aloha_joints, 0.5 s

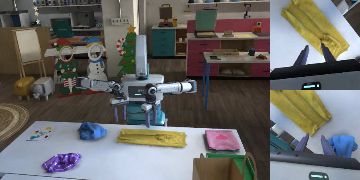R joints 118 40 -95 122 115 -90 46, 337 -131 883, -1 0 -100, 57 -82 0, 50. L joints 114 26 -96 87 116 -98 -67, 451 109 915, -10 -1 -100, -78 62 7, 52. Torso joints 195. Base. Camera 1930 280 1725, -92 -17 -35, -17 99 -4
[1.991, 0.459, -1.678, 1.513, 2.033, -1.715, -1.175, 0.40, 2.052, 0.691, -1.657, 2.123, 2.007, -1.573, 0.803, 0.39, 0.195, 0.000, 0.000, 0.000]

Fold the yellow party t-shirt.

[1.932, 0.281, -1.642, 1.364, 2.041, -1.726, -1.461, 0.40, 2.060, 0.685, -1.690, 2.173, 1.996, -1.526, 1.079, 0.39, 0.195, 0.000, 0.000, 0.000]
